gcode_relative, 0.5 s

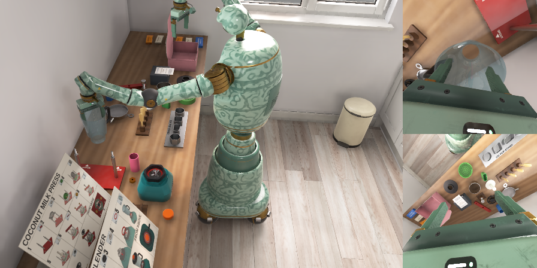R 411 1 452, 0 0 -100, 0 100 0, 110. L 533 582 209, -1 -1 -100, 43 90 -2, 78. Base. Camera -494 1497 1285, 34 -67 -66, -88 -48 4

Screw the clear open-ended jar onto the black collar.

T2 G91 G1 X-43.6 Y-0.3 Z31.4 A0.2 B-0.3 C21.5 S81.6
